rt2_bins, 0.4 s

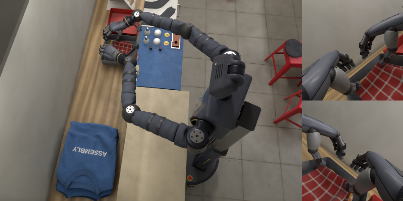R 767 -176 496, 25 51 -82, 62 57 54, 44, tips 15 17 124, 21 76 125, 4 76 125, -13 77 121, -27 78 109. L 739 -99 495, 53 -22 -82, -84 3 -55, 44, tips 15 -17 124, 21 -77 125, 4 -77 125, -13 -77 122, -28 -78 109. Base. Camera 140 578 1784, 16 -36 -92, -90 -44 1

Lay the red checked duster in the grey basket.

0 126 127 141 124 132 128 137 128 128 128 128 128 128 128 128 128 128 128 128 128 128 128 126 127 141 128 133 128 137 128 128 128 128 128 128 128 128 128 128 128 128 128 128 128 128 128 128
